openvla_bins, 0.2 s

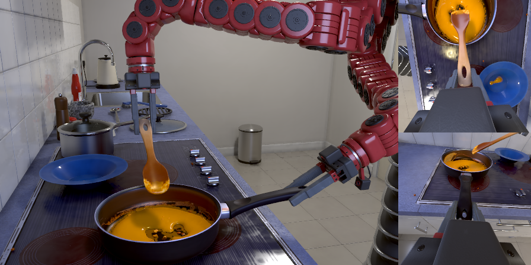R 196 135 787, -83 55 0, -18 -26 95, 33. L -132 -8 904, 5 100 7, -96 7 -26, 29. Camera 1315, 0 -96 -26

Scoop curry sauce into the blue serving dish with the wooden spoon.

128 128 128 128 128 128 90 128 128 128 128 128 128 0
